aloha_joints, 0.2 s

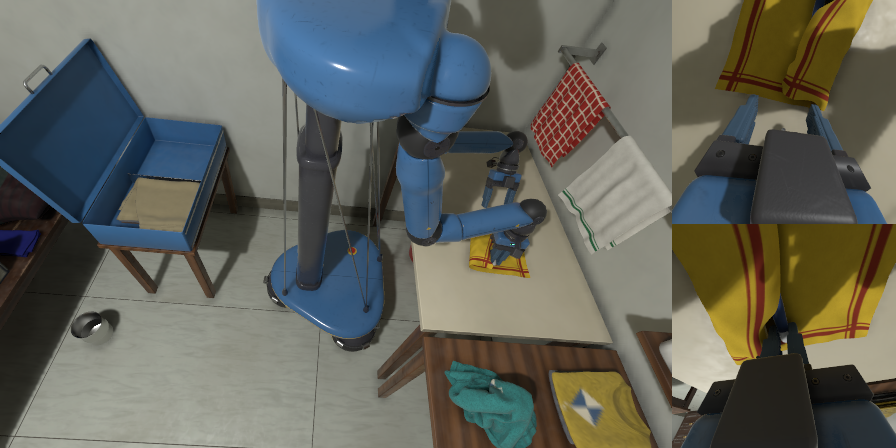R joints -12 12 91 -8 -106 -73, 494 -159 297, -2 -15 -99, 99 -12 0, 14. L joints -6 16 87 32 -97 -79, 531 50 332, 0 -53 -85, -100 0 0, 70. Torso joints 666. Base. Camera -110 -730 1215, 6 58 -81, 99 4 10
[-0.106, 0.275, 1.510, 0.557, -1.696, -1.371, 0.74, -0.210, 0.203, 1.597, -0.145, -1.846, -1.277, 0.15, 0.666, 0.000, 0.000, 0.000]

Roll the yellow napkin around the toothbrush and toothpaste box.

[-0.106, 0.276, 1.510, 0.557, -1.696, -1.371, 0.74, -0.212, 0.202, 1.597, -0.149, -1.851, -1.267, 0.10, 0.666, 0.000, 0.000, 0.000]
